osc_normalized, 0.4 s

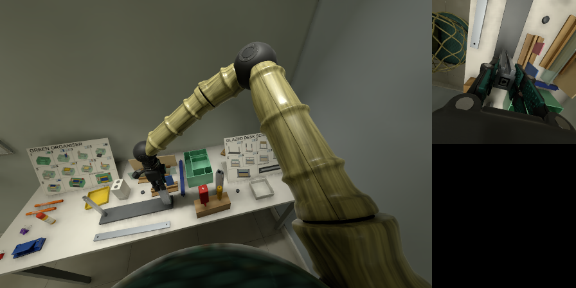R 571 207 199, 0 1 -100, 100 9 1, 30. Base. Camera 133 -12 826, 74 -10 -66, -14 -99 0

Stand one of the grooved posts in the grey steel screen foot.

[0.001, -0.001, -0.007, -0.011, 0.003, -0.001, 0.18, 0.000, 0.000, 0.000]
